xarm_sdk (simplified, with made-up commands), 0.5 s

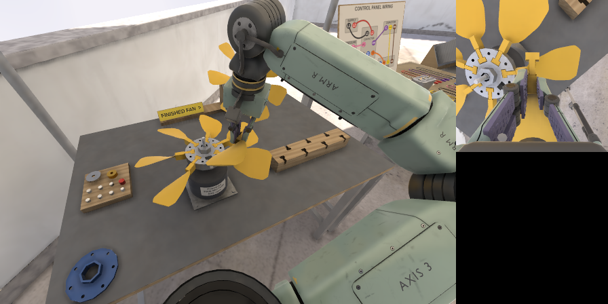R 614 -65 261, 17 4 -98, -45 -89 -11, 13. Base. Camera 238 -6 558, 72 -5 -69, -7 -100 0
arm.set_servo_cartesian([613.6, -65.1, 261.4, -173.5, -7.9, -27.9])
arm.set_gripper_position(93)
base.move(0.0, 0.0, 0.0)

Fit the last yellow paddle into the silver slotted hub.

arm.set_servo_cartesian([588.6, 5.4, 239.5, -172.1, -5.9, 14.1])
arm.set_gripper_position(51)
base.move(0.1, 0.0, 0.0)
